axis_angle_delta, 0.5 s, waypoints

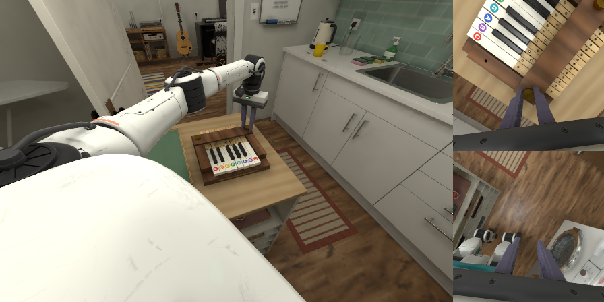R 310 -290 1075, 0 1 -100, -1 -100 -1, 40. L 604 458 899, 0 0 -100, -37 93 0, 24. Base. Head 48 44. Camera 124 61 1346, 48 53 -70, 75 -67 0

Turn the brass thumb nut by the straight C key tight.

right position: 0.0 0.0 0.0
left position: 0.0 0.0 -0.1; rotation: 0.00 0.00 1.00 7.6; gripper: 3.9
base: 0.0 0.0 0.0
